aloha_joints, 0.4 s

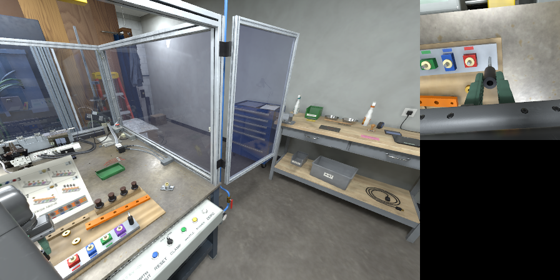R joints -17 30 92 0 58 17, 513 71 151, 0 0 -100, 0 100 0, 19. Torso joints 432. Base. Camera -107 -68 707, 61 -67 -42, -74 -67 0
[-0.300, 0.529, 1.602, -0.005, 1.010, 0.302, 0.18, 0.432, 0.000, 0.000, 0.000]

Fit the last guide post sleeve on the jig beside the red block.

[-0.299, 0.543, 1.611, -0.005, 0.985, 0.301, 0.09, 0.432, 0.000, 0.000, 0.000]
